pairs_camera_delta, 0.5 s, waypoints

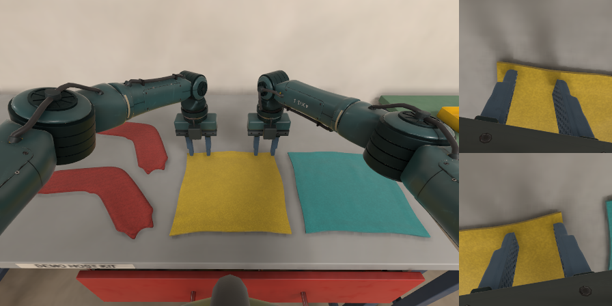R 106 -7 668, 0 75 66, 100 0 0, 40. L -90 -6 669, 1 75 66, 100 0 -1, 40. Base. Head 0 41. Camera 636, 0 -75 -66

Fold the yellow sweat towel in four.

R: position x=-1 y=+10 z=+10 rotation rx=+0.0 ry=-0.4 rz=+0.3 | L: position x=-4 y=+8 z=+12 rotation rx=+0.0 ry=-0.3 rz=-0.4 | base forward=+0 left=+0 turn_left=+0.0
